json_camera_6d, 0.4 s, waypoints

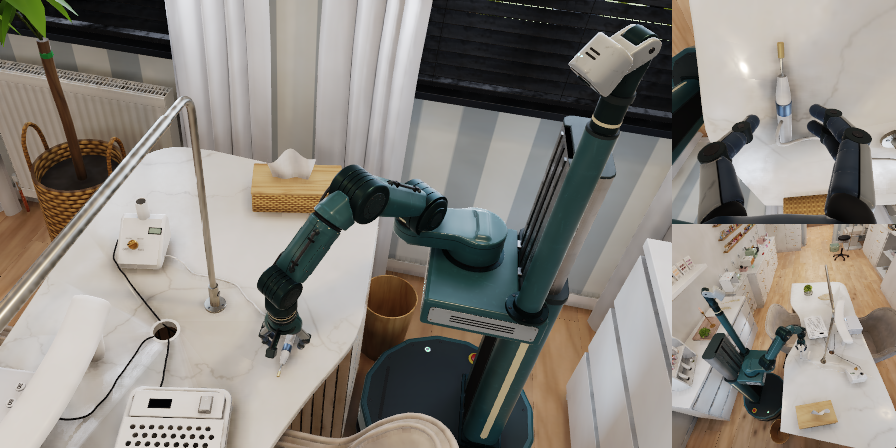R -110 257 1308, -2 61 79, -98 -18 11, 50, tips 0 -33 123, 10 32 124, -10 31 123. Camera 1862, 6 -74 -67
{"arm": {"position": [-0.110, 0.257, 1.308], "rotation": [-0.209, 0.771, -0.601, -0.978, -0.177, 0.114], "gripper": 0.050, "thumb": [0.000, -0.033, 0.123], "index": [0.010, 0.032, 0.124], "middle": [-0.010, 0.031, 0.123]}}

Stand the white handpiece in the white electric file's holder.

{"arm": {"position": [-0.109, 0.277, 1.335], "rotation": [-0.209, 0.769, -0.604, -0.978, -0.178, 0.112], "gripper": 0.034, "thumb": [0.000, -0.024, 0.123], "index": [0.010, 0.024, 0.124], "middle": [-0.010, 0.023, 0.123]}}
